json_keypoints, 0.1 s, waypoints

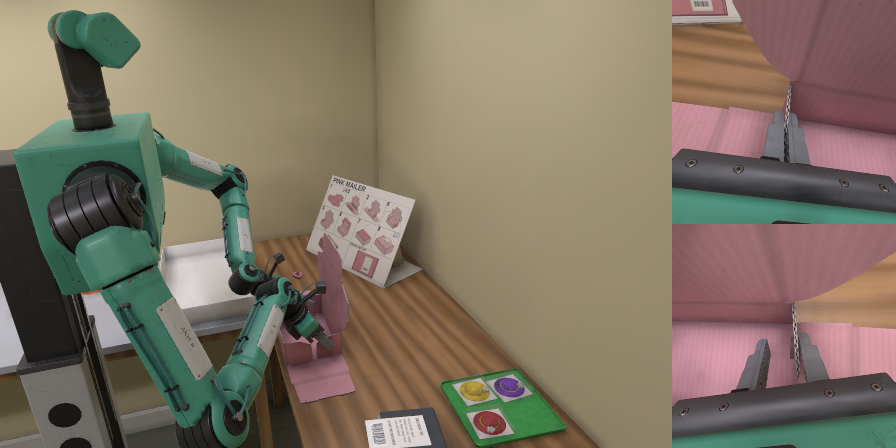R 481 -23 48, 56 11 -82, 19 -98 -1, 32. L 485 178 48, 85 -1 -53, -1 -100 0, 2. Base. Camera 252 -1091 807, 23 90 -37, 96 -27 -5
{"right": {"points": [414.0, -36.3, 146.2, 476.0, 3.2, 47.8, 485.8, -48.3, 47.3]}, "left": {"points": [383.4, 179.0, 111.8, 484.8, 167.0, 47.6, 485.0, 189.2, 47.6]}, "base": [0.0, 0.0, 0.000]}

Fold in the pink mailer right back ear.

{"right": {"points": [415.8, 5.6, 154.8, 466.7, 48.3, 51.6, 480.5, -1.9, 50.8]}, "left": {"points": [383.2, 179.9, 104.1, 483.4, 169.3, 38.2, 483.5, 189.7, 38.2]}, "base": [0.0, -0.4, 0.000]}
